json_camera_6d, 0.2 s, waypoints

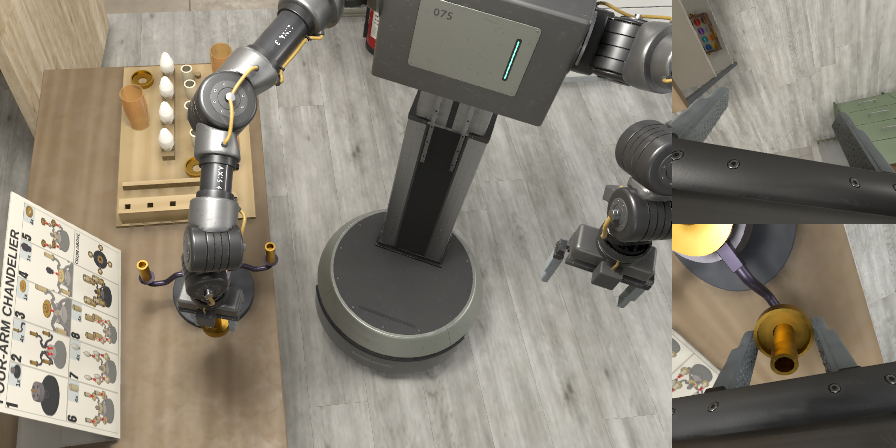R -234 189 1328, -6 52 85, 98 17 -3, 57. L 387 96 1061, -6 53 85, 94 32 -13, 110. Base. Camera 1369, 6 -53 -85
{"right": {"position": [-0.234, 0.189, 1.328], "rotation": [0.162, -0.835, 0.527, 0.985, 0.169, -0.035], "gripper": 0.057}, "left": {"position": [0.387, 0.096, 1.061], "rotation": [0.339, -0.787, 0.516, 0.938, 0.321, -0.128], "gripper": 0.110}, "base": [0.000, 0.000, 0.000]}

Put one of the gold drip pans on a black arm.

{"right": {"position": [-0.234, 0.189, 1.330], "rotation": [0.162, -0.834, 0.527, 0.985, 0.169, -0.034], "gripper": 0.070}, "left": {"position": [0.387, 0.096, 1.061], "rotation": [0.340, -0.787, 0.515, 0.938, 0.321, -0.129], "gripper": 0.110}, "base": [0.000, 0.000, 0.000]}
